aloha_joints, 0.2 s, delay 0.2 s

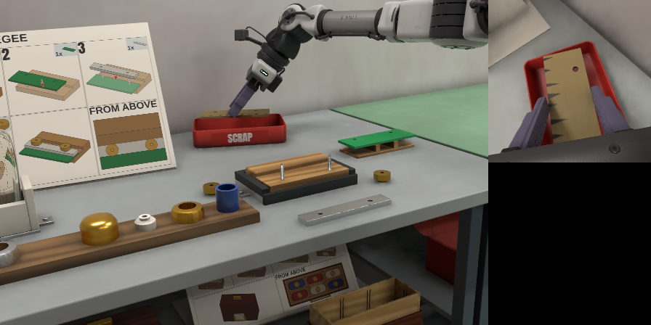R joints 8 81 -82 41 -73 61 -50, 957 283 872, 17 61 -77, 96 -27 0, 54. Torso joints 629. Base. Camera -200 514 1128, 93 -20 -31, -22 -97 -5
[0.146, 1.417, -1.426, 0.723, -1.275, 1.063, -0.871, 0.49, 0.629, 0.000, 0.000, 0.000]

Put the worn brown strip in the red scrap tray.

[0.116, 1.356, -1.432, 0.657, -1.281, 1.024, -0.939, 0.38, 0.629, 0.000, 0.000, 0.000]
